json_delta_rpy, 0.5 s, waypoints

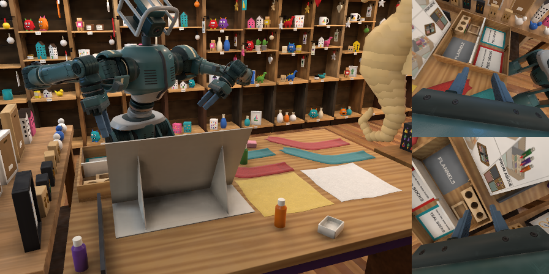R 425 -466 233, 17 12 -98, 74 -67 4, 41. L 418 -18 238, -30 -69 -66, -92 40 0, 50. Base. Camera 1345 -959 560, -66 68 -33, 72 70 -1

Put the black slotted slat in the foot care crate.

{"right": {"position": {"x": 7.0, "y": -18.6, "z": -23.2}, "rotation": {"roll": 2.5, "pitch": -4.8, "yaw": -19.5}, "grip": 0.34}, "left": {"position": {"x": 0.1, "y": 0.1, "z": -0.1}}, "base": {"forward": 0.0, "left": -0.1, "turn_left": 0.0}}
